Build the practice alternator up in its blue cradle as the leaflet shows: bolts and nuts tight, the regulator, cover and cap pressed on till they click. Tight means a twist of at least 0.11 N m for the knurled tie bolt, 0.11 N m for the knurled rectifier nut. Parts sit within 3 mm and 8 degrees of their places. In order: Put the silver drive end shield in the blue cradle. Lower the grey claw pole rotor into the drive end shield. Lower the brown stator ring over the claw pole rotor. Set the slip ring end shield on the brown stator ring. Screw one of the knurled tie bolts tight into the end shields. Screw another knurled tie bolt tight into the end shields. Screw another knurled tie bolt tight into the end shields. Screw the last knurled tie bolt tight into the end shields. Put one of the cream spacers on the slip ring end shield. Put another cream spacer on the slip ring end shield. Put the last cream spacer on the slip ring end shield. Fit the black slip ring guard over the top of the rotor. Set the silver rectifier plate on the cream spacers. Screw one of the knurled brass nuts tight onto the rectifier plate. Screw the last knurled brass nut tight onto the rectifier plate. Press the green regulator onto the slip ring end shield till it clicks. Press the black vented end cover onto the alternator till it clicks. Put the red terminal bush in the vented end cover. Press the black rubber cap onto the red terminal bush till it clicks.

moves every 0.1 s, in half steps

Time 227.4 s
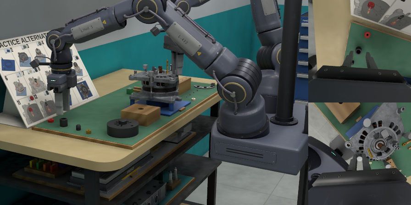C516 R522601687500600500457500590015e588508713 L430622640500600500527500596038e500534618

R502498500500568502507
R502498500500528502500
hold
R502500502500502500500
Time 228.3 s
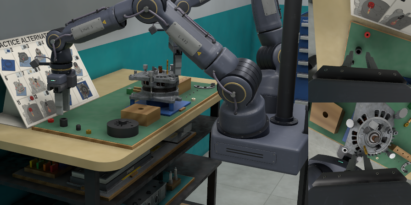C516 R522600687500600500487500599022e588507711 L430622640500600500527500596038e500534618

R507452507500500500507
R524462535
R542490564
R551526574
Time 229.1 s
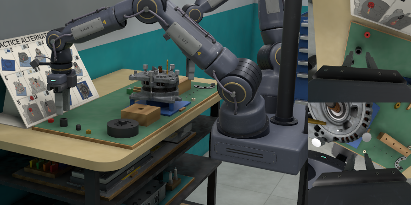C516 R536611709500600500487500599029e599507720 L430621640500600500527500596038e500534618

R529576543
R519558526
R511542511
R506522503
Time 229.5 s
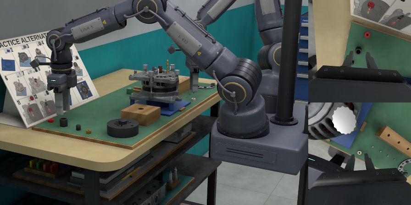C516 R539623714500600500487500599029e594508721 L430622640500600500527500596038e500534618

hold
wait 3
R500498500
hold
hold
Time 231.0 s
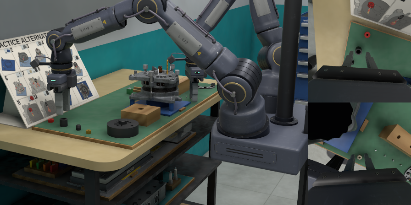C516 R539632714500600500487500599029e586510720 L430622640500600500527500596038e500534618

hold
hold
R502498500500500500471
hold
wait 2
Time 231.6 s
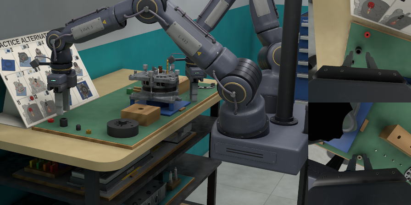C516 R539632714500600500487500599014e585510720 L430621640500600500527500596038e500534618

hold
hold
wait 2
R502478500
R502454500
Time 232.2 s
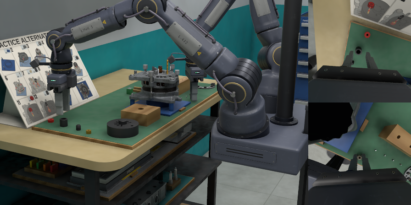C516 R539630714500600500487500599014e587510721 L430622640500600500527500596038e500534618

R502434498
R498424496
R489418491500498500500
R480416486500496500500
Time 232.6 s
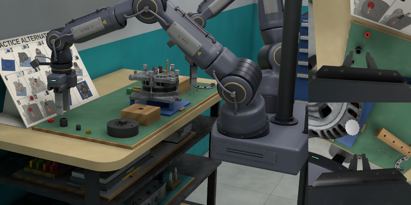C516 R538614713499600500486500599014e599507721 L430621640500600500527500596038e500534618

R469418477500494500500
R458416471500492500500
R449424464500490500500
R443436458500490500500
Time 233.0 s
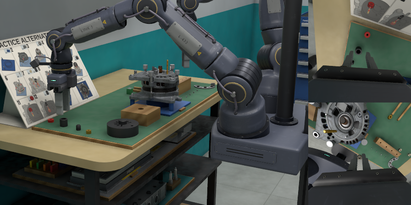C516 R529597707499600500481500598014e600507720 L430621640500600500527500596038e500534619

R438460455500488500500
R441482459500488500500
R458504471
R478516484500496500500
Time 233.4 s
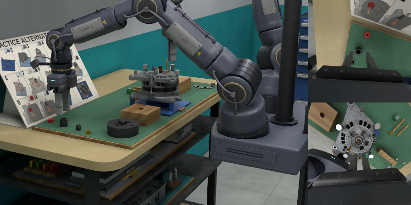C516 R517592699500600500474500597014e589508716 L430622640500600500527500596038e500534619

R493514493
hold
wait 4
R502500502
R504500502
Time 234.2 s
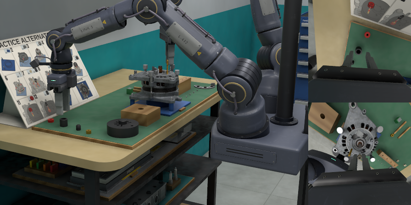C516 R516594698500600500473500596014e588508715 L430621640500600500527500596038e500534618

hold
hold
hold
R502502502
R502506502
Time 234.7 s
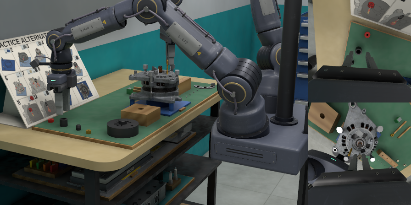C516 R516594698500600500473500596014e588508715 L430622640500600500527500596038e500534618

R502508500
R502506500
hold
R504502502
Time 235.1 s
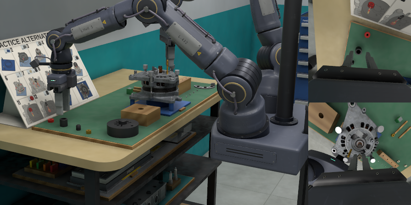C516 R516596698500600500473500596014e587508715 L430622640500600500527500596038e500534618

R504504500
R502504500
R502506500
R502508500
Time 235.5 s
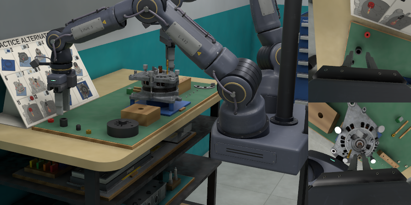C516 R516597698500600500473500596014e587509715 L430622640500600500527500596038e500534618

R504510502
R502510502
R502510500
R502510500
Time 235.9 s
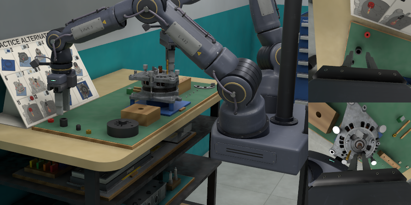C516 R516599698500600500473500596014e586509715 L430622640500600500527500596038e500534618

R502510500
R502510500
R504508500
R502498500
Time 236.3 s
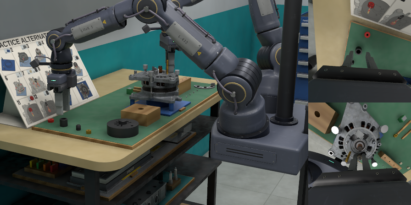C516 R516601698500600500473500596014e585509715 L430621640500600500527500596038e500534618

hold
hold
R504500502
hold
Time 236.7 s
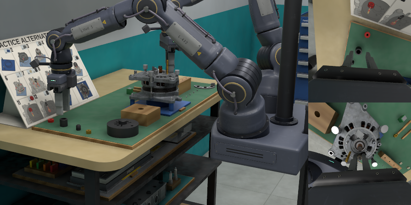C516 R516601698500600500473500596014e585509715 L430622640500600500527500596038e500534618

hold
R502498500500500500515
R502498500500500500507
hold
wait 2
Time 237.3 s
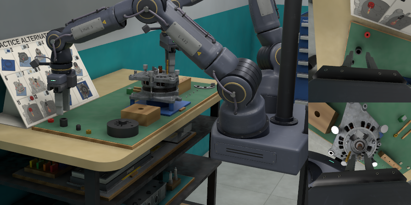C516 R516601698500600500473500596021e585509715 L430622640500600500527500596038e500534618

R504484502
R505462505500502500508
R509456529500510500500
R516466565500522502500
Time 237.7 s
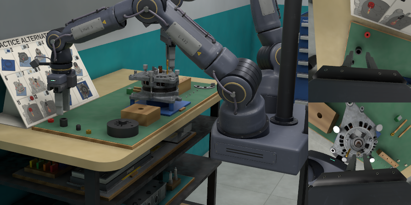C516 R517595700500600500476500597021e588508716 L430622640500600500527500596038e500534618

R523484592500530500500
R526498604500534500500
R526512602500534500500
R526524600500534500500
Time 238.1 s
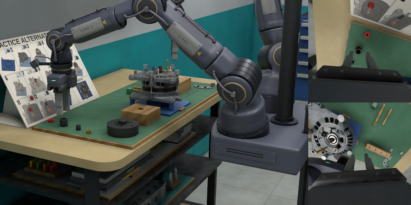C516 R521594721500600500500500600029e595508722 L430621640500600500527500596038e500534618

R523536596500532500500
R523544596500532500500
R523548594502530500500
R523548592502530500500
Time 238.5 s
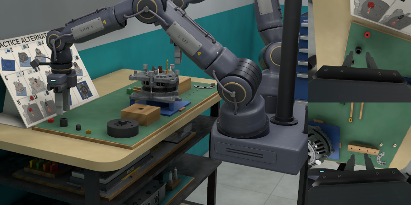C516 R526603742500600500523500597029e594509726 L430621640500600500527500596038e500534618

R523548590500530502500
R523546590500530502500
R522548582502528500500
R518552566502522500500
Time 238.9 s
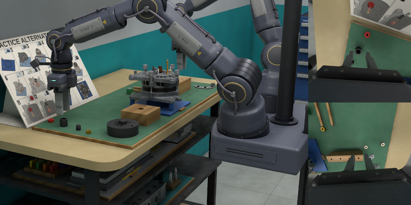C516 R530614761500600500544500590029e589513731 L430621640500600500527500596038e500534618

R511550543500514500500
R504542520
R502528504502502502500
hold
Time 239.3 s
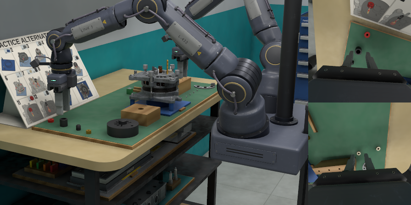C516 R531623767500600500550500587029e584516735 L430622640500600500527500596038e500534618

R502500498500500500500
hold
hold
R502508498500506500500
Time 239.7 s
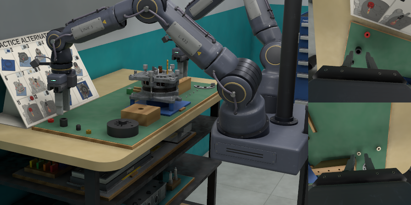C516 R531624767500600500550500587029e584516735 L430621640500600500527500596038e500534618

R502524496500516500500
R502530496500516500500
R504528496500510500500
R504522498
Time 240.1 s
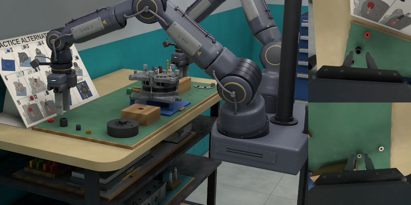C516 R531629766500600500558500581029e581518736 L430621640500600500527500596038e500534618

R502516500
R500510500
hold
hold
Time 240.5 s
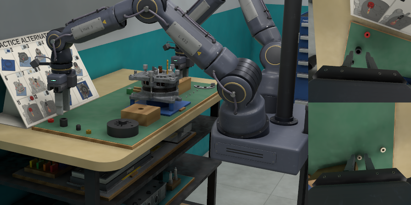C516 R531632766500600500558500581029e579519736 L430621640500600500527500596038e500534618

R502498500500500502471
hold
hold
hold
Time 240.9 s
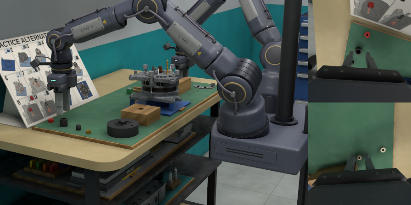C516 R531632766500600500558500581026e580518736 L430621640500600500527500596038e500534618

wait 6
R502500498
hold
R502498498
hold
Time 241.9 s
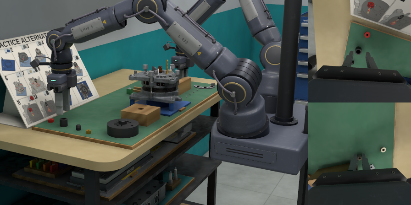C516 R531632766500600500558500581013e579518736 L430621640500600500527500596038e500534618

hold
R502494500
R502472500
R500448498
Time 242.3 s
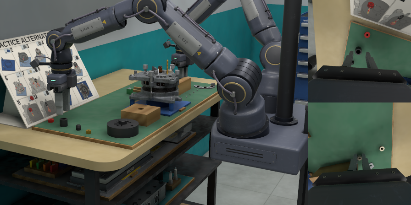C516 R531628766499600500558500581013e581518736 L430622640500600500527500596038e500534618

R499428490
R495420478
R484428450
R474440420500500498500
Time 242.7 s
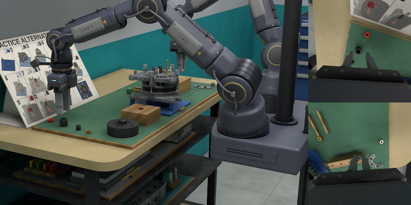C516 R529613759499600500558500581013e589512731 L430621640500600500527500596038e500534618

R471446405
R470448403
R471450405
R471450407e500490466
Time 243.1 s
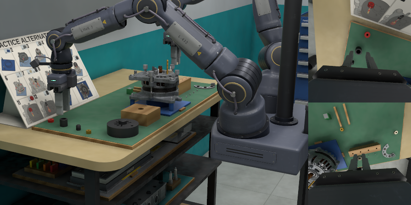C516 R522602738500600500558500581013e591509724 L430621640500600500527500596038e500534618

R469450405
R468450403
R471456405
R470460403
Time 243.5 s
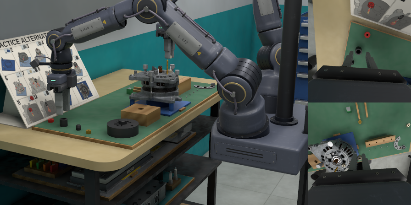C516 R515592717500600500558500581013e590508717 L430621640500600500527500596038e500534618

R468464399
R468468397
R468474399
R471482407
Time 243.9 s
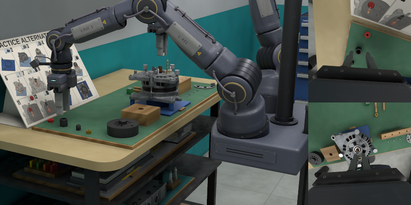C516 R508585695500600500558499581013e584508709 L430622640500600500527500596038e500534619

R480508430
R489534461
R496544484
R502538496
